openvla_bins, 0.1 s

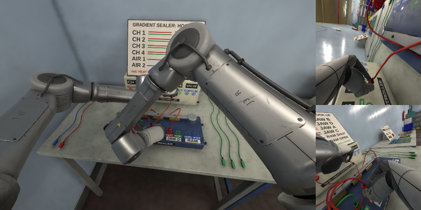R -28 105 637, -18 -1 98, 97 -16 17, 3, tips 16 36 134, 18 61 135, 7 49 67, -11 47 59. L 84 -58 790, 21 15 97, -98 5 20, 2, tips 16 -37 134, 17 -61 135, 7 -49 67, -11 -47 59. Base. Head 0 41. Camera 584, 0 -75 -66

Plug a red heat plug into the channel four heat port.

128 129 130 128 128 128 1 128 128 128 128 128 128 128 128 128 128 128 128 129 126 130 128 128 128 0 128 128 128 128 128 128 128 128 128 128 128 128 128 128 128 128 128
